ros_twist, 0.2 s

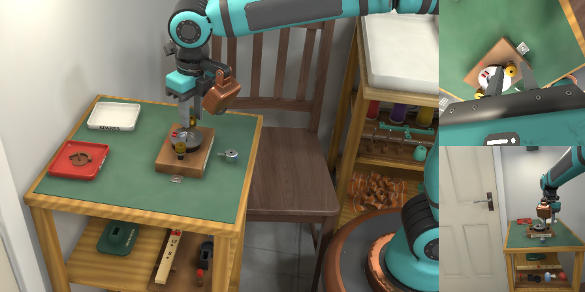R 666 -39 907, 0 0 -100, -62 -79 0, 33. Camera 592 865 1523, 1 -79 -61, -100 -4 3

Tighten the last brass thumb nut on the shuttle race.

twist: {linear: {x: 0.002, y: 0.003, z: 0.000}, angular: {x: 0.00, y: 0.00, z: -0.68}}
gripper: {position: 0.000}
